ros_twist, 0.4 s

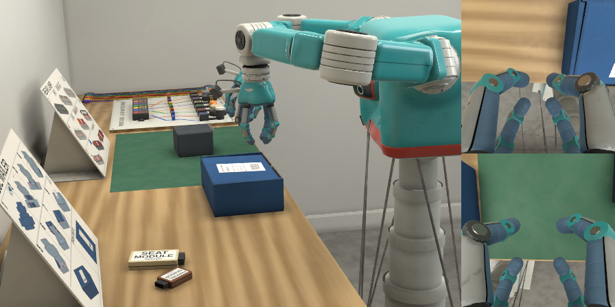R 461 -187 959, 33 6 -94, -54 -81 -24, 56, tips 0 -34 123, 35 0 123, 0 35 123, -35 0 123. L 415 272 1001, 1 0 -100, 82 -57 1, 29, tips 0 21 123, 22 0 123, 0 -22 123, -21 0 123. Base. Camera 424 1791 1372, 3 -97 -26, -100 -2 -4

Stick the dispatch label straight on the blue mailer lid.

finished: true
